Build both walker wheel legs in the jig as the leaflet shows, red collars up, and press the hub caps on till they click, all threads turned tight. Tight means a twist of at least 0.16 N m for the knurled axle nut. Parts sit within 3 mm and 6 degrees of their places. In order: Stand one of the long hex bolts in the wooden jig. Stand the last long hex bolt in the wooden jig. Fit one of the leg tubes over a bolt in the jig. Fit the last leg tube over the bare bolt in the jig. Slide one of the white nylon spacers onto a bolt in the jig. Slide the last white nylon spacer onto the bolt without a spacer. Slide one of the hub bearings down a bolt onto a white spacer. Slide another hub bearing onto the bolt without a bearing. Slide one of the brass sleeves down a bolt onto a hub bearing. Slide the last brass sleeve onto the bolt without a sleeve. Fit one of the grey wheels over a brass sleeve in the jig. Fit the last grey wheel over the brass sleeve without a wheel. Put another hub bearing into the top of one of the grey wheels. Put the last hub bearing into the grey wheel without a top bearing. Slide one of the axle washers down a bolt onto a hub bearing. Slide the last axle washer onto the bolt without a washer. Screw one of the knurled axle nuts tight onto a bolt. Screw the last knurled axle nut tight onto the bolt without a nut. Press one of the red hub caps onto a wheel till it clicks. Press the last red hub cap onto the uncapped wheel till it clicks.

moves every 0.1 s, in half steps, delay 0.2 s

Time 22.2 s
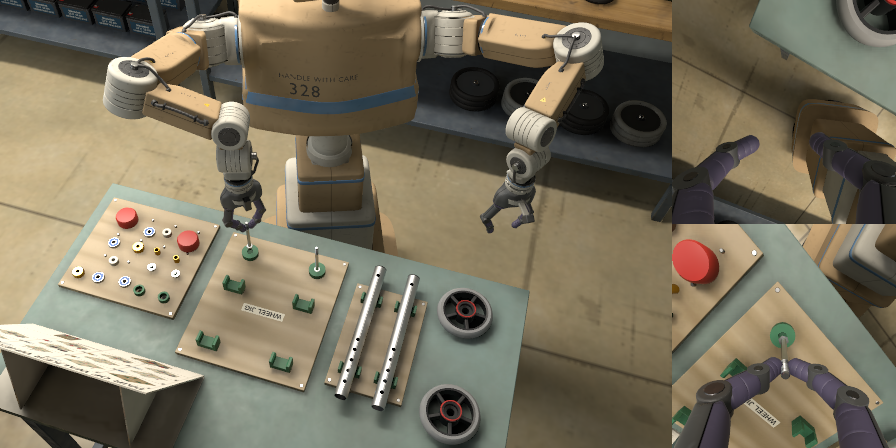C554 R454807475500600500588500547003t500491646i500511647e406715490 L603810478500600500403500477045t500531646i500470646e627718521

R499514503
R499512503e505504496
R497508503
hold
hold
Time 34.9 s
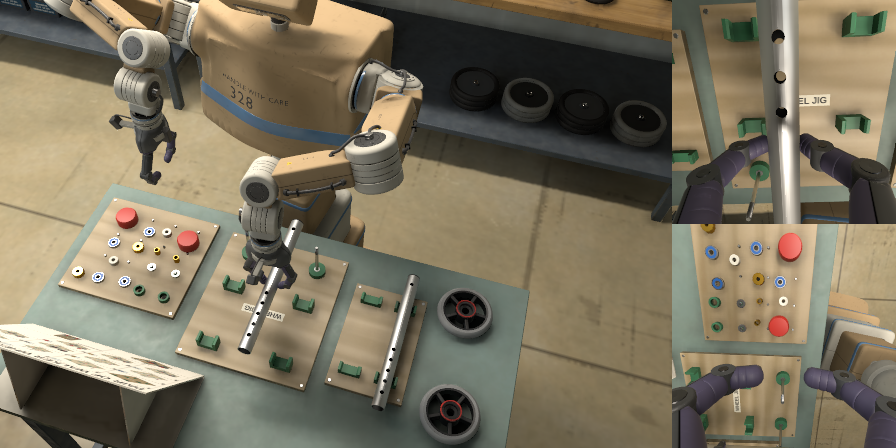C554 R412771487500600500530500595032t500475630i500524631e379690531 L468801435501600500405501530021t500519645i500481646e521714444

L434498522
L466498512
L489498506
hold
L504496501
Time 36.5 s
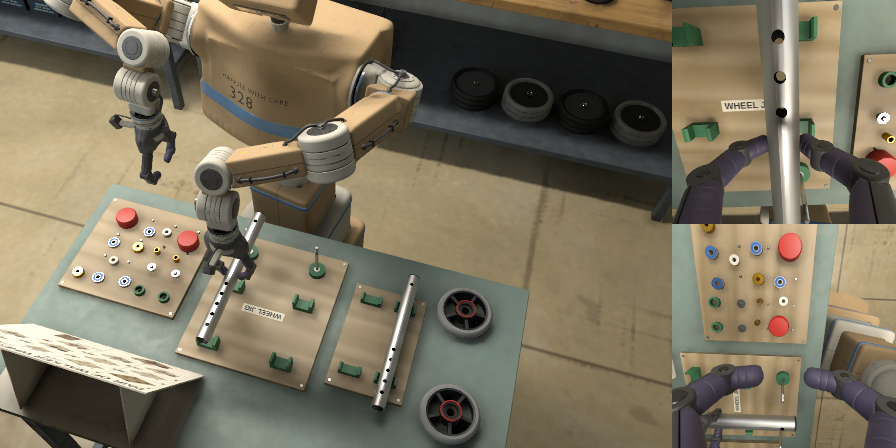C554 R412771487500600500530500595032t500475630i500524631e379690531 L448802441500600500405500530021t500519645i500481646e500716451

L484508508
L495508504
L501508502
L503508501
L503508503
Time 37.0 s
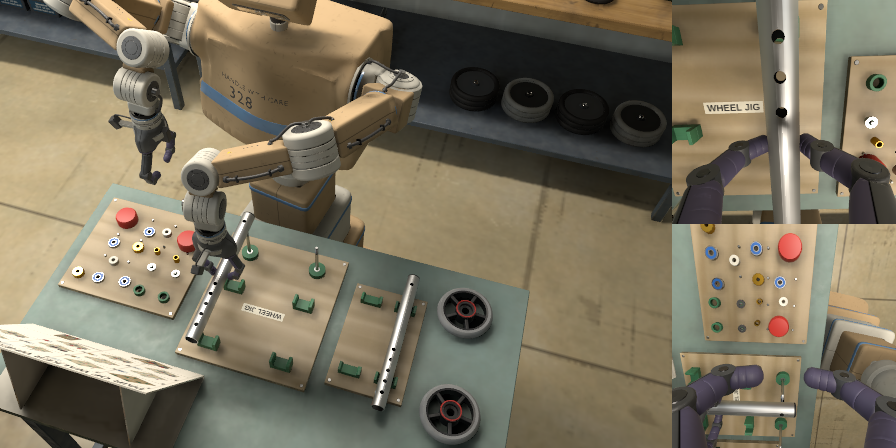C554 R411771487500600500530500595032t500475630i500524631e379690531 L443805442500600500404500529021t500519645i500481646e494719455

L503508503
hold
L503500501
hold
hold
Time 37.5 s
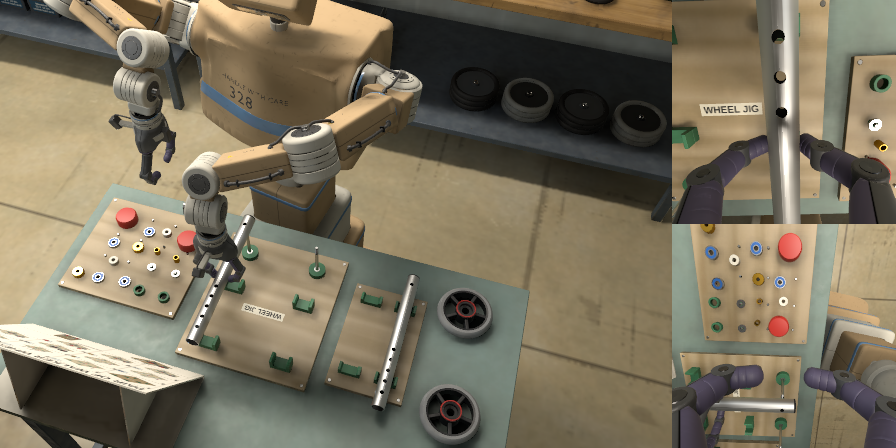C554 R411771487500600500530500595032t500475630i500524631e379690531 L443807442500600500404500529021t500519645i500481646e494721454

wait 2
L503512503
L503528503
L503538503
L503538501
L503544501
L503548501
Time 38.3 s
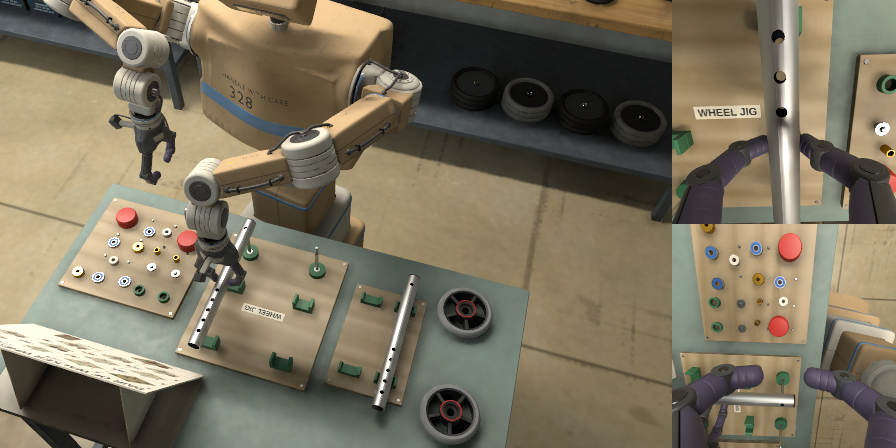C554 R411771487500600500530500595032t500475630i500524631e379690531 L443812442500600500404500529021t500519645i500481646e493724454

L501544502
L503538503
L503530501
L503524501
L503512501
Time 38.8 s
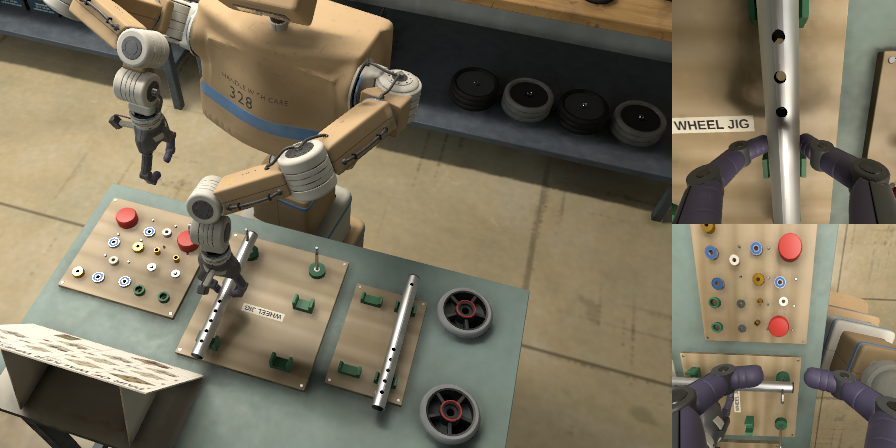C554 R411771487500600500530500595032t500475630i500524631e379690531 L443824442500600500404500529021t500519645i500481646e492732453

hold
L503500503
hold
hold
Lt500479491i500533483
Lt500493498i500512496
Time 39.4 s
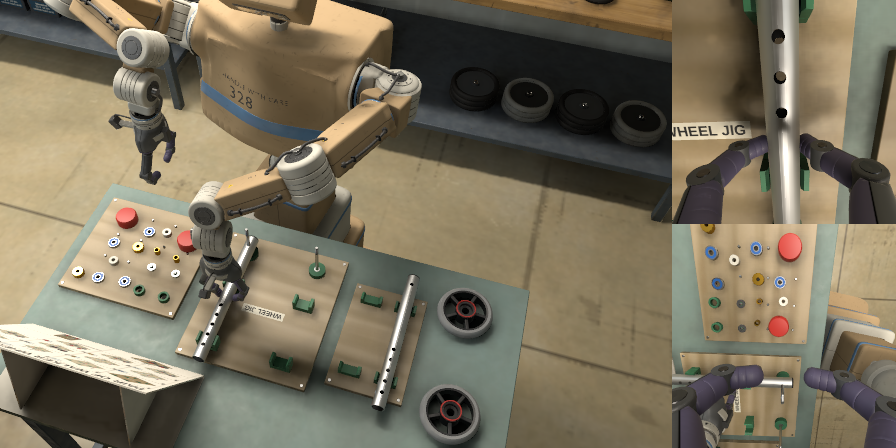C554 R411771487500600500530500595032t500475630i500524631e379690531 L443828442500600500404500529022t500519645i500481646e491734453

Lt500501500i500499500
Lt500503500i500497500
Lt500505500i500496500
Lt500511500i500489500
Lt500510501
Lt500506501i500493501
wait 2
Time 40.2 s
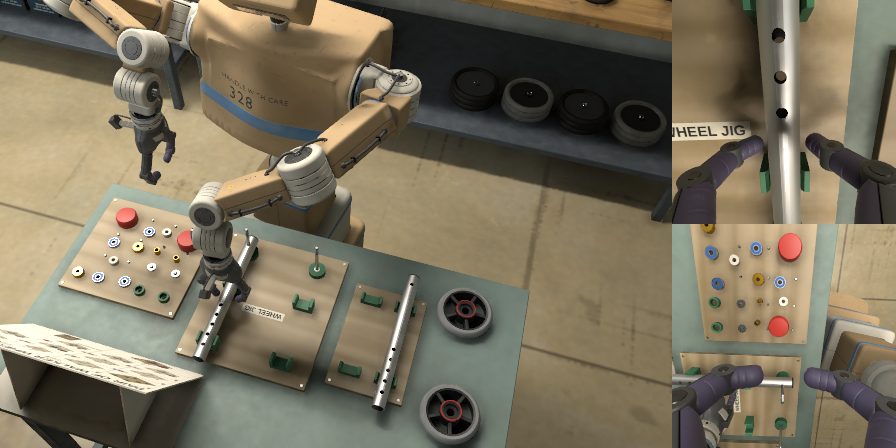C554 R411771487500600500530500595032t500475630i500524631e379690531 L443828442500600500404500529042t500530645i500472646e491734453

L503492501
L503464501
L506434500
L528420495
L553426488e555442475
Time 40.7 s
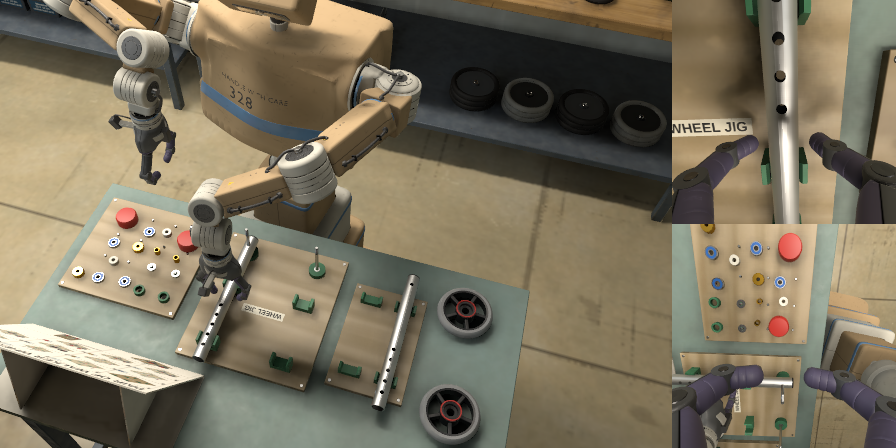C554 R411771487500600500530500595032t500475630i500524631e379690531 L443824442500600500404500529046t500531646i500469647e492732453

L585450478e580454462
L607482472
L619498470
L619500470
L617502471
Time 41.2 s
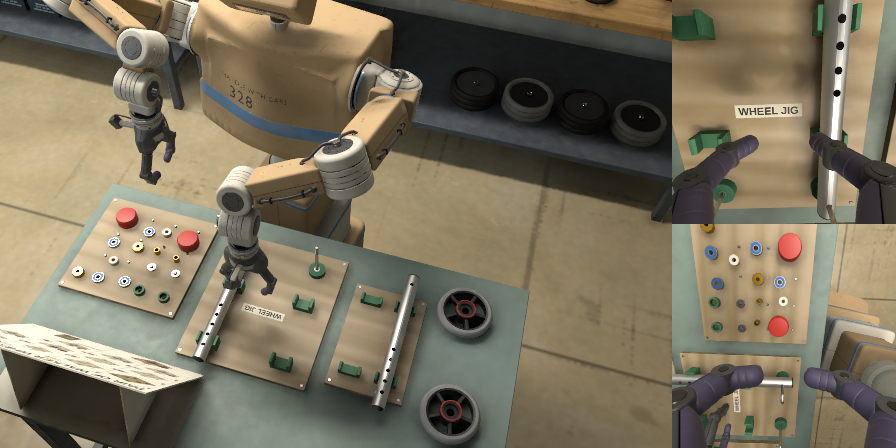C554 R411771487500600500530500595032t500475630i500524631e379690531 L461812437500600500404500529046t500531646i500469647e508720446

L617500471
L617500471
L616500469
L612500471
L614500470e589500514
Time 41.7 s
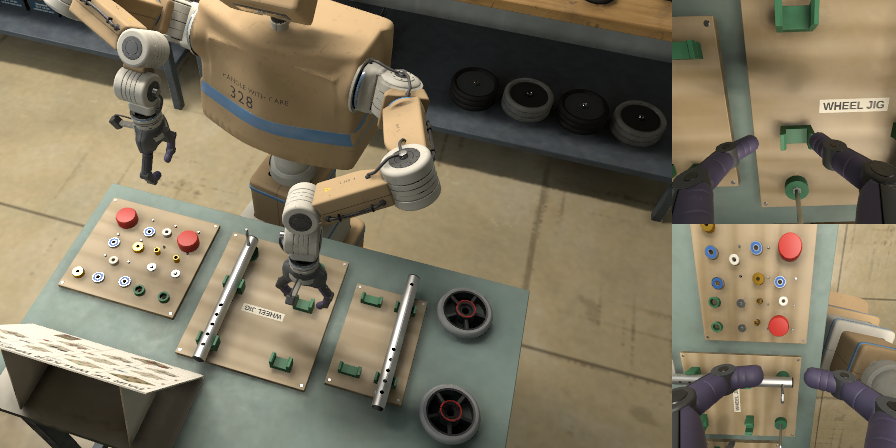C554 R412771487500600500530500595032t500475630i500524631e379690531 L491813429499600500404499529046t500531646i500469647e537720440

L613500472
L615500472
L613500472
L609500472
L592500478
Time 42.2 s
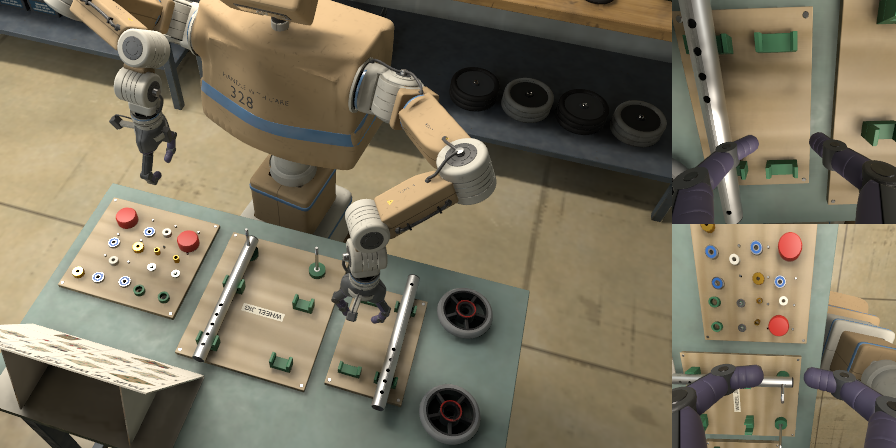C554 R412771487500600500530500595032t500475630i500524631e379690531 L521813421499600500404499529046t500531646i500469647e562721444

L568498483
L535498492
hold
L501496502
hold
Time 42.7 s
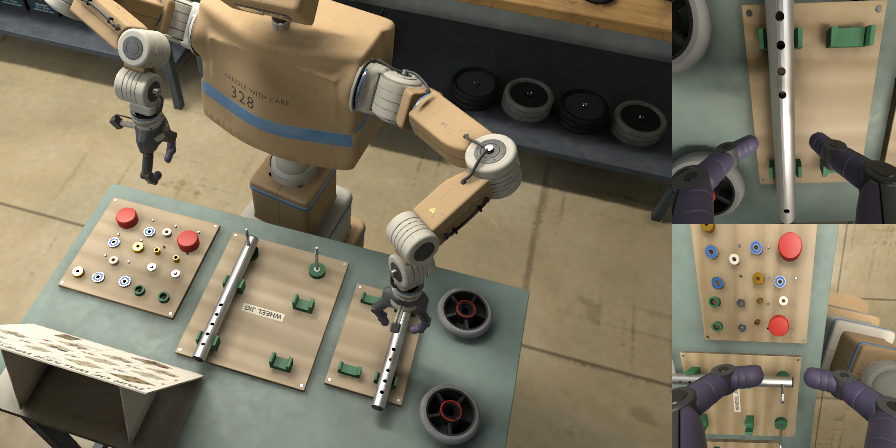C554 R412771487500600500530500595032t500475630i500524631e379690531 L539814416500600500404499529046t500531646i500469647e575724450

L499500503
L499520503
L498538501500502500500
L500546500
L498542501e492532490
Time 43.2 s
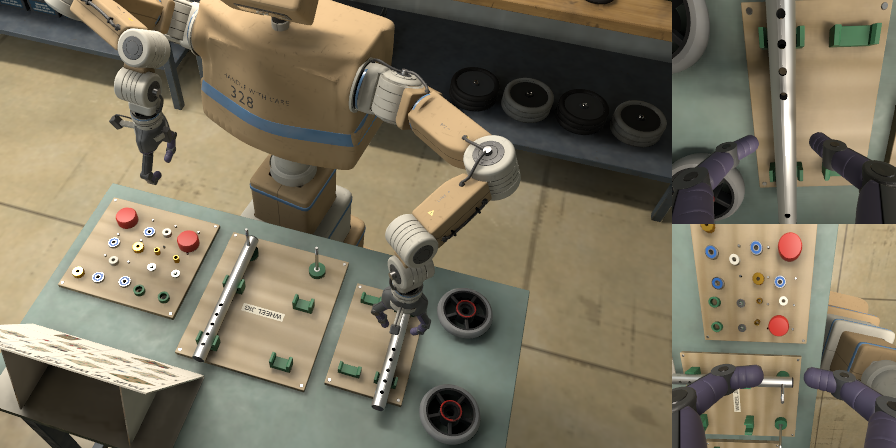C554 R412771487500600500530500595032t500475630i500524631e379690531 L539817416500600500404500529046t500531646i500469647e574725449

L499536503e493534492
L499530503e498528494
L499516503
hold
hold
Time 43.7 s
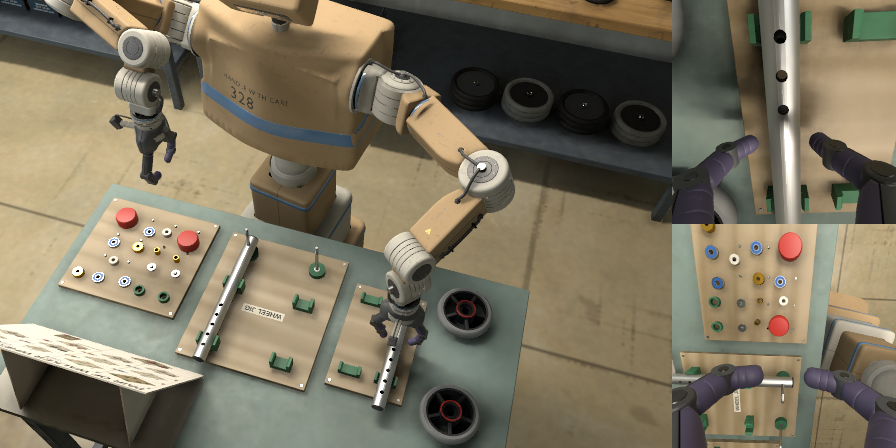C554 R412771487500600500530500595032t500475630i500524631e379690531 L538827415500600501405500530046t500531646i500469647e573732447

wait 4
L497496505
hold
hold
L499498503
hold
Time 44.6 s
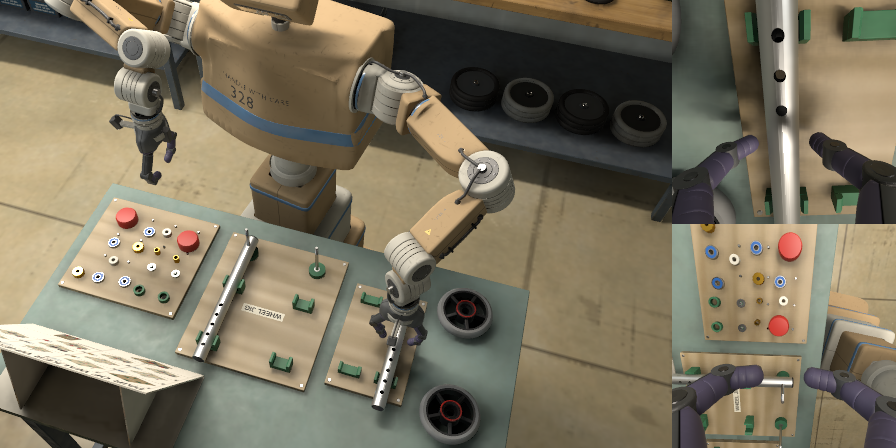C554 R412771487500600500530500595032t500475630i500524631e379690531 L538827416500600500405500530046t500531646i500469647e573732447

Lt500495500i500506500
hold
Lt500495500
Lt500495500i500506500
Lt500495500i500506500
Lt500495500i500506500
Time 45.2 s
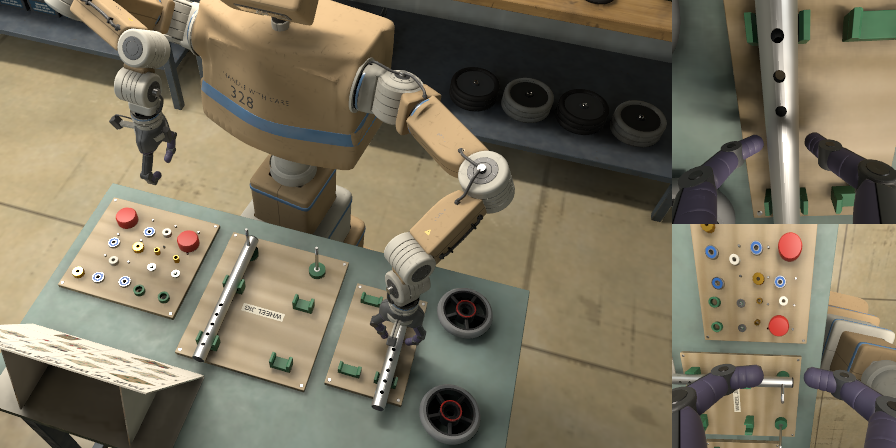C554 R412771487500600500530500595032t500475630i500524631e379690531 L538828415500600500405500530036t500527646i500474647e573732447

Lt500495500i500506500
Lt500495500i500501500
Lt500495498i500510497
L499496503t500483493i500527488
Lt500474486i500541476
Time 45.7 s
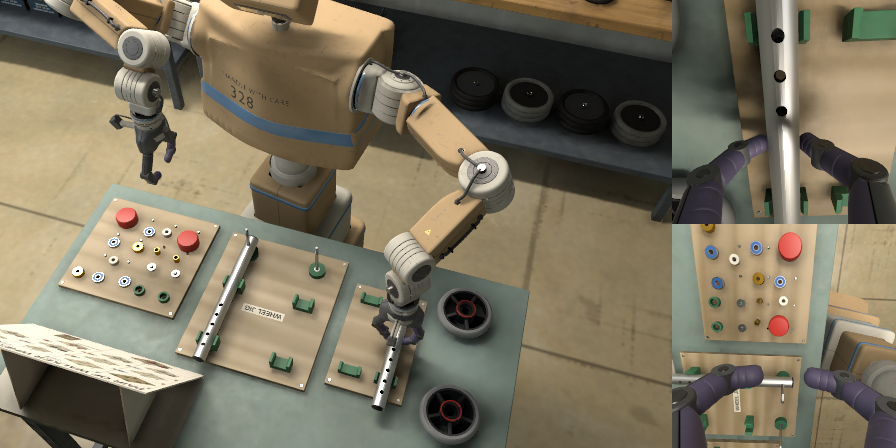C554 R412771487500600500530500595032t500475630i500524631e379690531 L538828415500600500405500530025t500520646i500479647e573732447

Lt500471485i500543474
L499482503t500470485i500543474
L499456503t500471485
L499430503
L499416504
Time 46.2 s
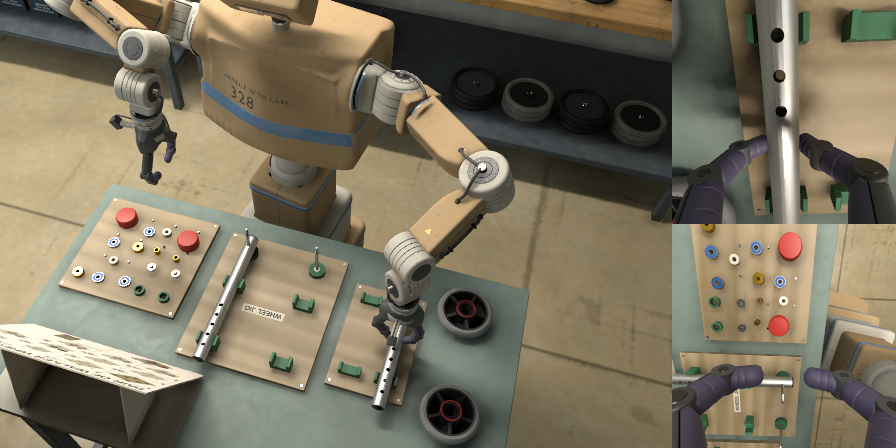C554 R412771487500600500530500595032t500475630i500524631e379690531 L538826415500600500405500530021t500519645i500481646e573732447

L495412504
L489412504e489454504
L468424511e474448498
L439444519e454444490
L415468524e439458481
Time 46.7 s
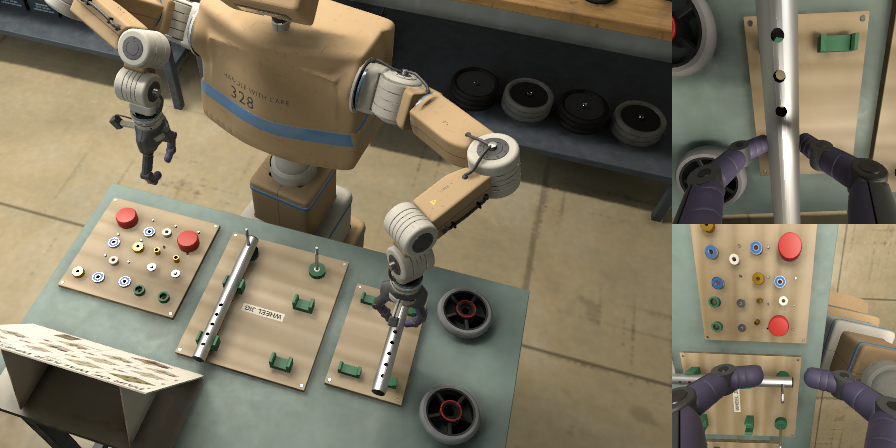C554 R412771487500600500530500595032t500475630i500524631e379690531 L537806416500600500405500530021t500519645i500481646e575724450

L401486527e428472476
L398498530
L396500531500500500500
L398502530
L398500530
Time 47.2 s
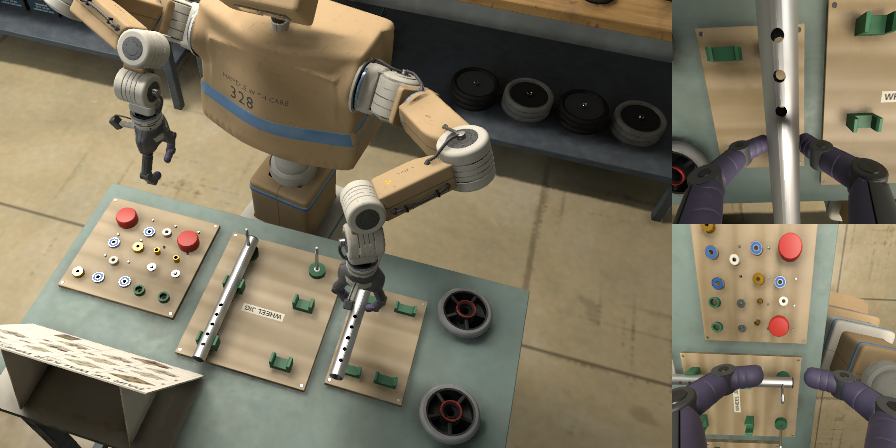C554 R412771487500600500530500595032t500475630i500524631e379690531 L514801421501600500405501530021t500519645i500481646e561714446

L412500528
L429500522
L456498515
L482496508
hold
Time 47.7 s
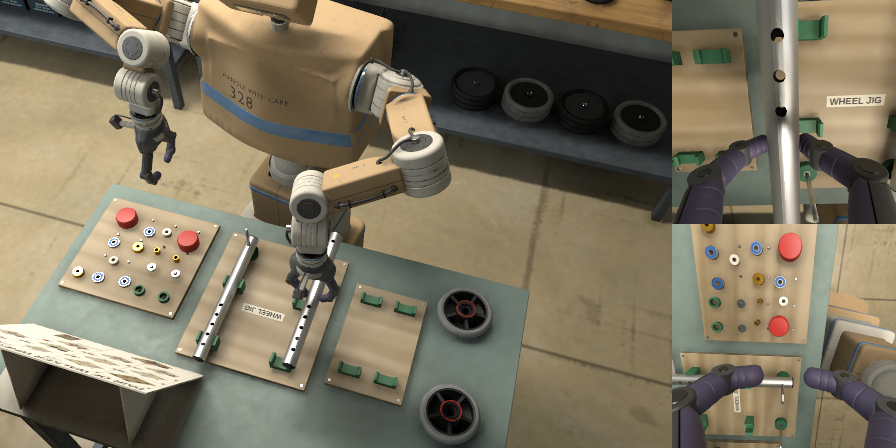C554 R412771487500600500530500595032t500475630i500524631e379690531 L492802427501600500405501530021t500519645i500481646e541714442

hold
hold
hold
L485500507
L472504511
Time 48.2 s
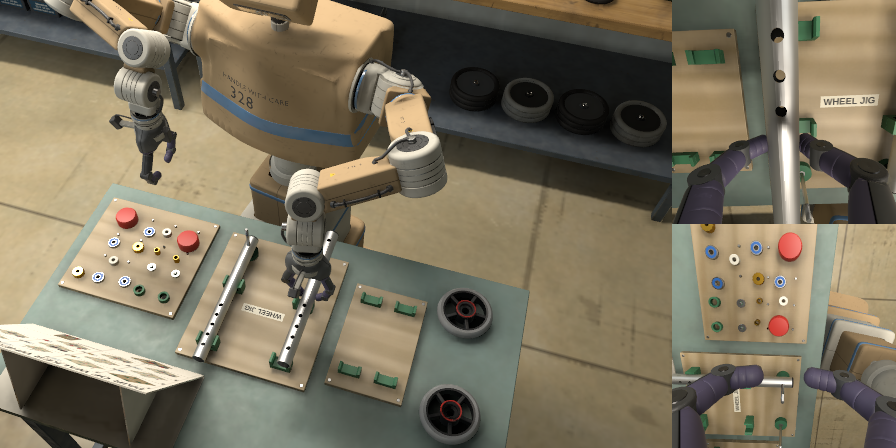C554 R412771487500600500530500595032t500475630i500524631e379690531 L491802428500600500405500530021t500519645i500481646e539714442

L467504513
L470504512499500503500
L482506508
L491508505
L499508503
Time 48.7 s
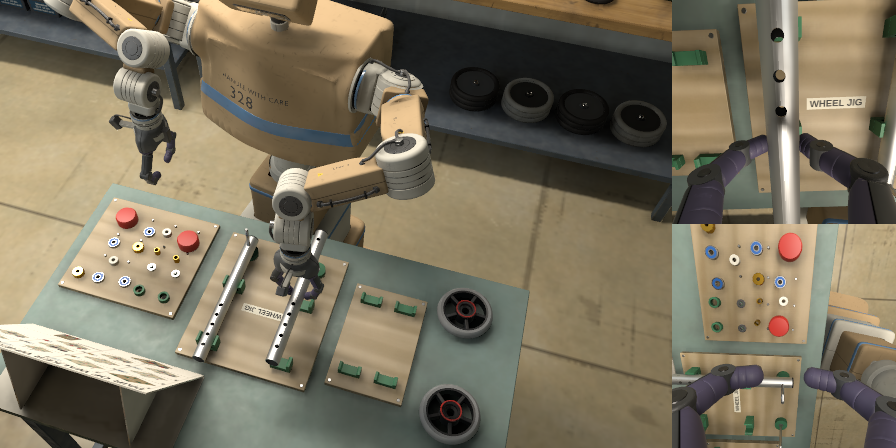C554 R411771487500600500530500595032t500475630i500524631e379690531 L484803430500600500405500530021t500519645i500481646e534715442

L501508502
L501508502
L501508502
hold
hold
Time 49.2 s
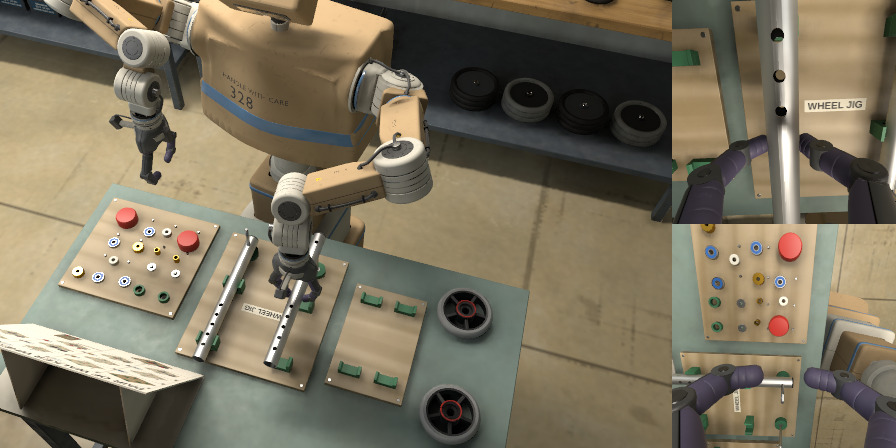C554 R412771487500600500530500595032t500475630i500524631e379690531 L484806430499600500405499530021t500519645i500481646e533716441

hold
L499512504
L499526504
L501538502
L501538502
L501546504e484526495
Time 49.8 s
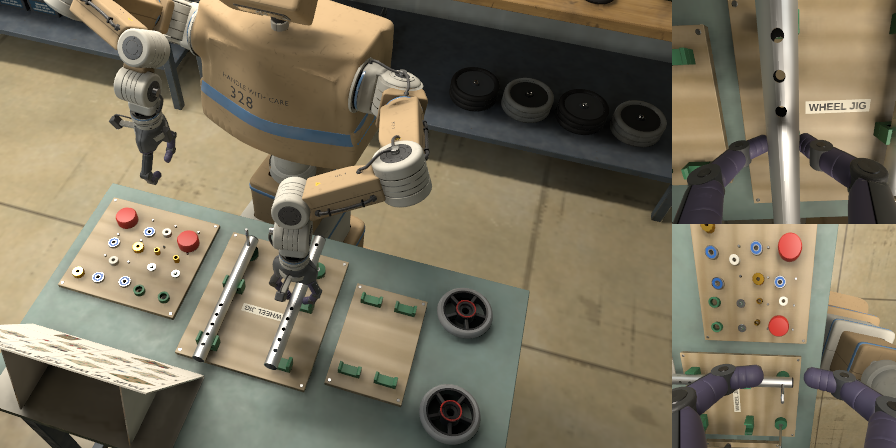C554 R412771487500600500530500595032t500475630i500524631e379690531 L484810430499600500405499530021t500519645i500481646e533719440

L499548504500500500500
L501546502
L501536502
L501530502
L501524504
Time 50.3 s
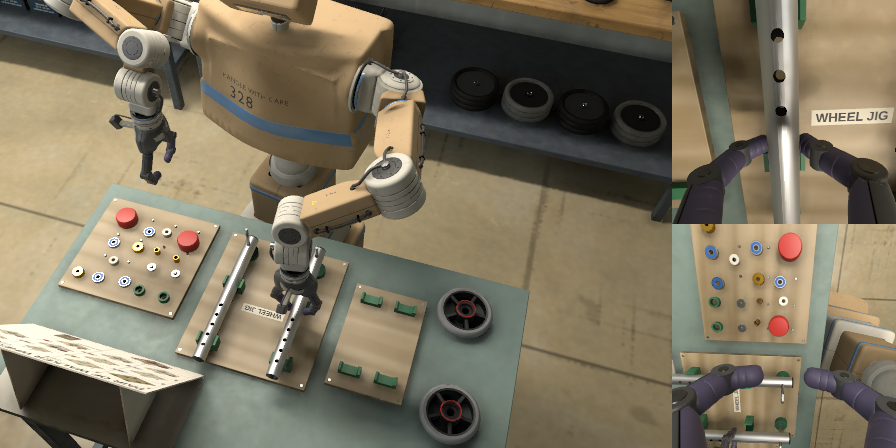C554 R412771487500600500530500595032t500475630i500524631e379690531 L484822430500600500404500530021t500519645i500481646e530725439

hold
L499502504
hold
hold
L501500502t500478490i500534482
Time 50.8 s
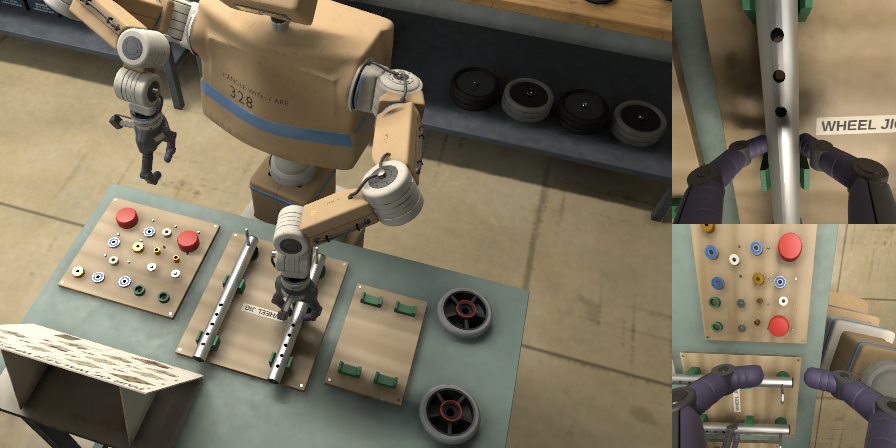C554 R412771487500600500530500595032t500475630i500524631e379690531 L484828430500600500404500530021t500519645i500481646e529729438

Lt500492497i500513496
Lt500501500i500499500
Lt500503500i500497500
Lt500505500i500495500
Lt500517500i500484499
Lt500517501i500484500
Lt500511501i500489500
hold
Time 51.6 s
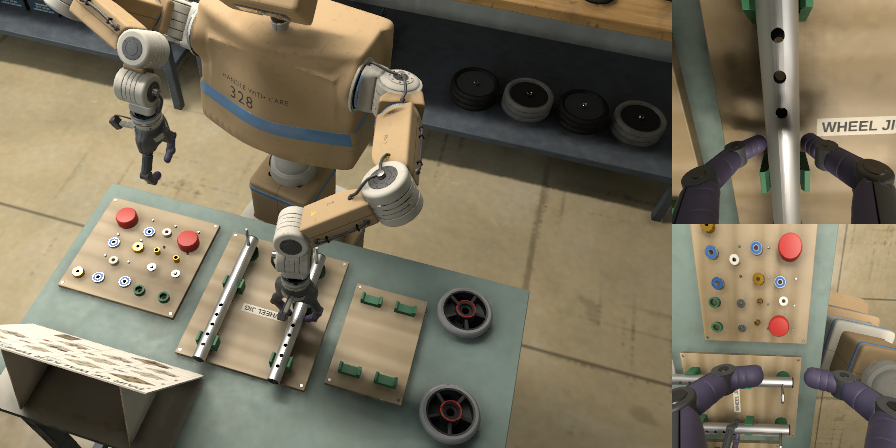C554 R412771487500600500530500595032t500475630i500524631e379690531 L484828430500600500405500530035t500526645i500475647e529729438

hold
R495500504500502500500 L501492502
R473514513500510500500 L499466503
R447528524500520500500 L501438502500498500500
R423542534500530500500 L513422496500494500500
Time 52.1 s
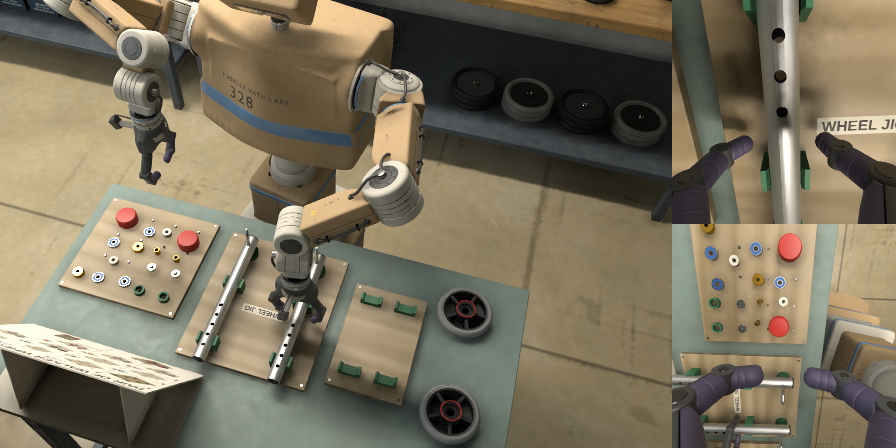C554 R411772487500600500531500595032t500475630i500524631e379690531 L484827430500600500404500530056t500537646i500464647e530729438

R410548539500534500500 L531426485499488498500
R402554541500538500500 L555448469499476498500
R404552541500538500500 L574480458502468499500
R404552541501538502500e443538549 L589498451502462499500
R406552540499538503500 L594502447500462500500
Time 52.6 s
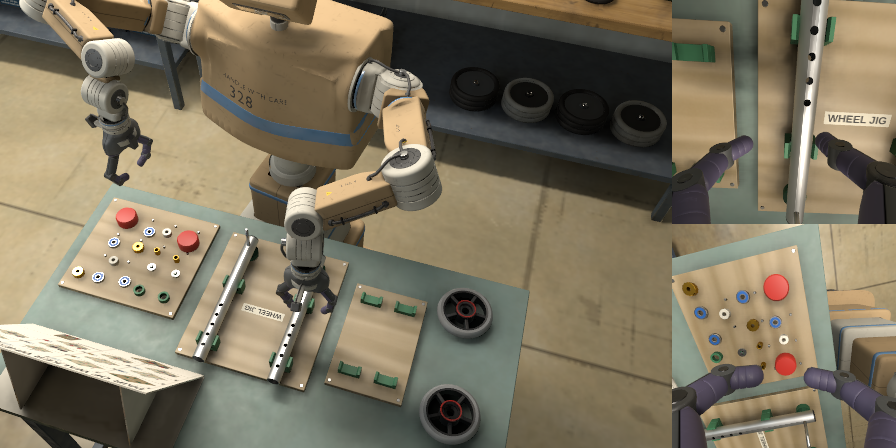C554 R389784496501600500556499583032t500475630i500524631e363698539 L491812425500600500402500518056t500537646i500464647e537720440

R406552540499538503500 L592502448499462498500
R404552541501536502500 L591502450499462498500e542508507
R402554541501536502500 L591504450499462498500e539506508
R404552541499538503500 L590502448499462498500
R404552541499538503500 L590502448499462498500
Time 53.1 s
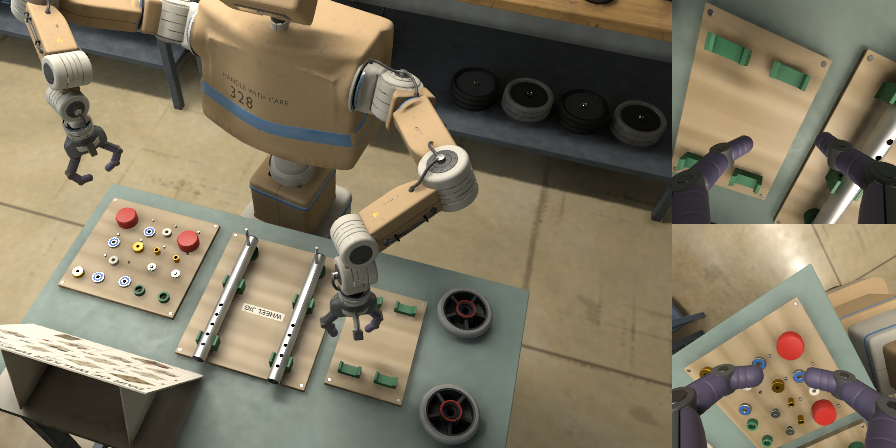C554 R365798505501600500580499560032t500475630i500524631e349710553 L515813411500600501401500484056t500537646i500464647e554722441

R403550539500538500500 L589502451497462499500
R403552539500538500500e484538529 L592504448497462499500
R403554539499538503500e486538528 L592502448499462498500
R403552539499536504500e488542521 L590502448499462498500
R405550538499536503500e490546514 L586502450497462499500
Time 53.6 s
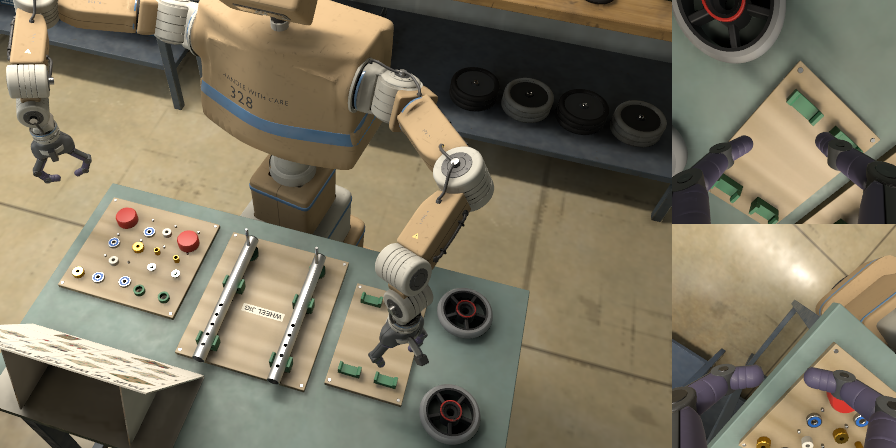C554 R340812515501600500596499530032t500475630i500524631e342721564 L538814397500600501412500452056t500537646i500464647e561725443

R420542533499530503500e493542504 L574502458497468499500
R443528524499522503500 L555500469497478499500
R468514513499512503500 L530498483499488498500
hold
L501498502
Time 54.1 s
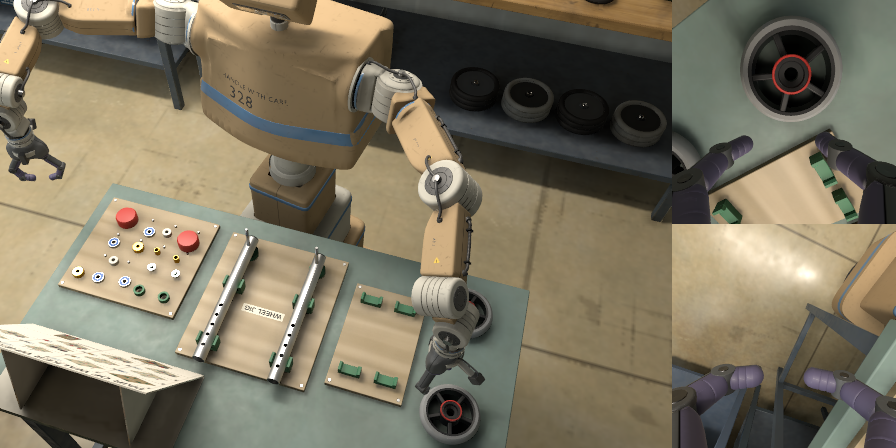C554 R320824523501600500600499504032t500475630i500524631e339731569 L557815387500600501429500430056t500537646i500464647e556731440

hold
R503496501500500500500 L501498504498500501500
hold
B500504504
B498515517
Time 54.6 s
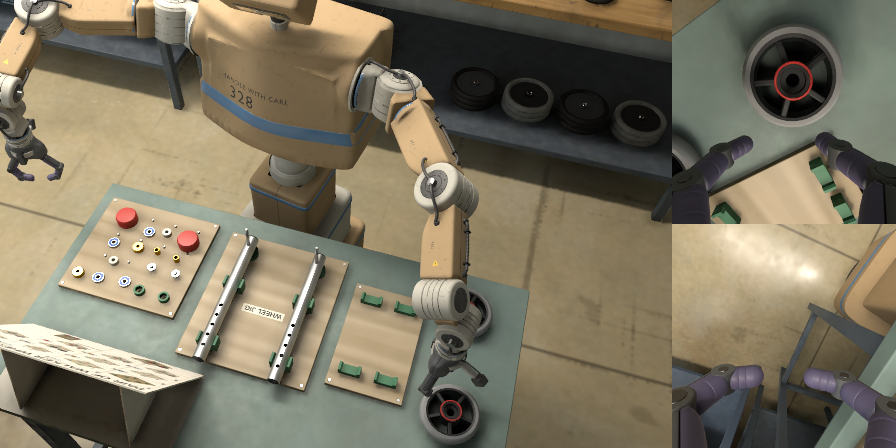C554 R319824523500600500600500503032t500475630i500524631e339731569 L557815386500600500429500429056t500537646i500464647e554732440

B495530534
B493543549
B491552560
B489557566
B490555564
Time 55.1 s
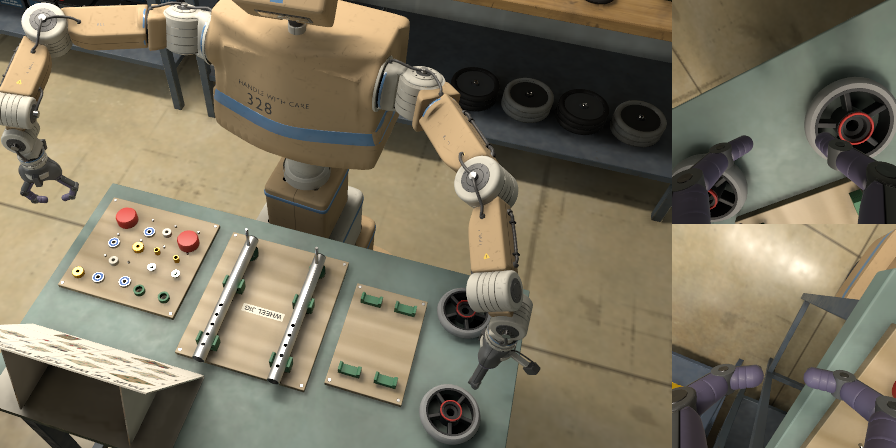C554 R336824502500600499599500514032t500475630i500524631e349731554 L587815392500600500437500422056t500537646i500464647e574732444

R497500505 B492548555
B494538544
B496522526
hold
hold
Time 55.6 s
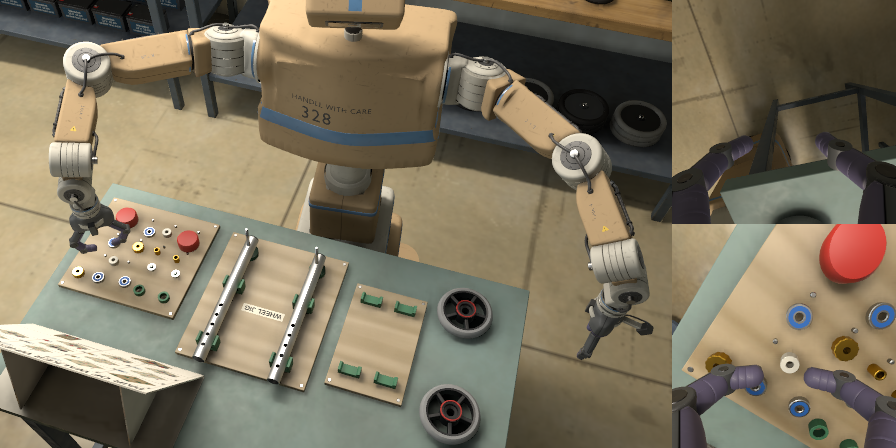C554 R371823470500600500594500533032t500475630i500524631e375731521 L639816409500600500453500412056t500537646i500464647e618731459

hold
hold
hold
hold
hold
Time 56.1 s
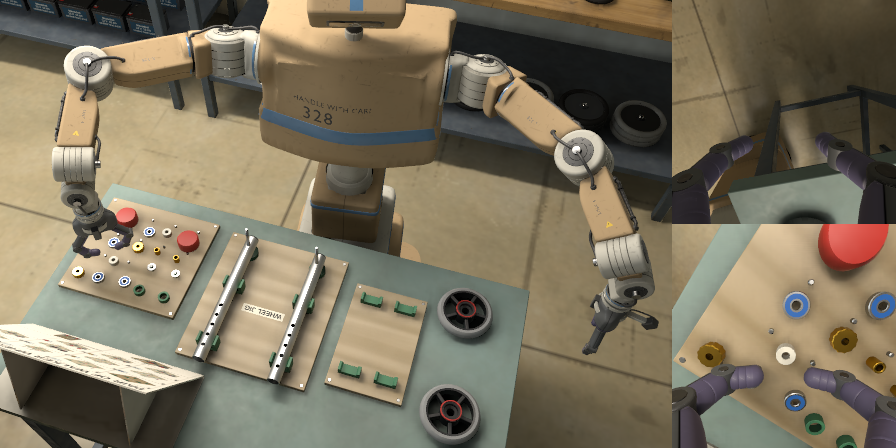C554 R372824469500600500594500533032t500475630i500524631e378731518 L640815410500600500454500411056t500537646i500464647e622732461

hold
R501516502
R503534501
R501542502e502532487
R501536502e502526489
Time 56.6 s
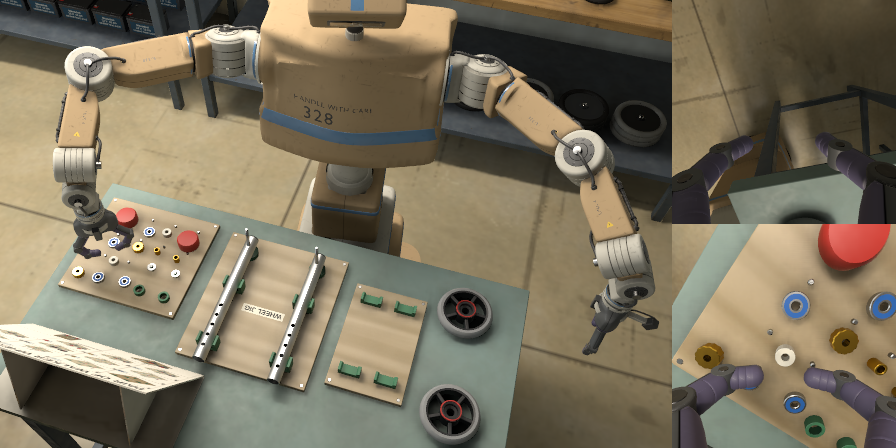C554 R372826469500600500594500533032t500475630i500524631e377732518 L640815410500600500454500411056t500537646i500464647e621731461

R501532504e502520489
R501526502
R501514502
hold
hold
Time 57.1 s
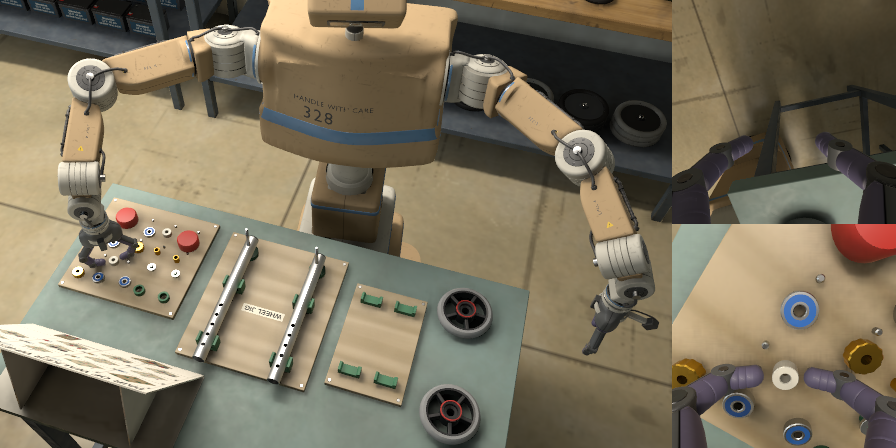C554 R372835469500600500594500533032t500475630i500524631e378737516 L640815410500600500454500411056t500537646i500464647e621731461

hold
hold
hold
R503496501
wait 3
Rt500503500i500495500
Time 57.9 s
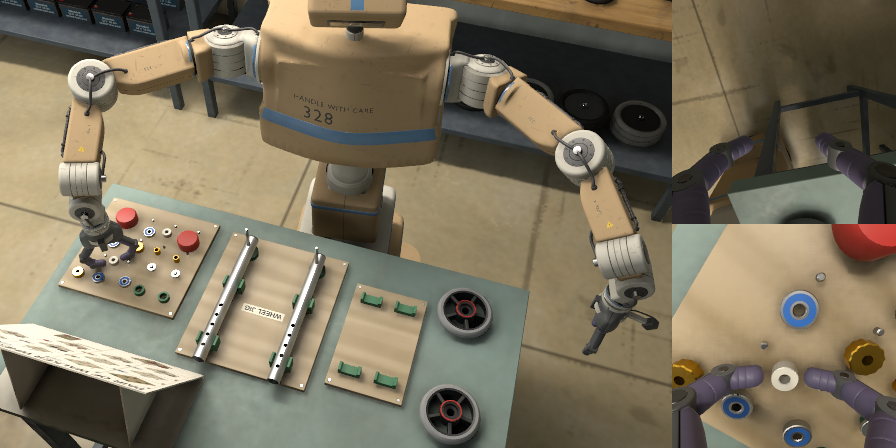C554 R372835469500600500594500533032t500475630i500524631e378738516 L640815410500600500454500411056t500537646i500464647e621731461

R503498503
Rt500503500i500495500
Rt500503500i500495500
Rt500503500i500495500
Rt500503500i500495500
Rt500504500i500495500
Rt500500499i500498498
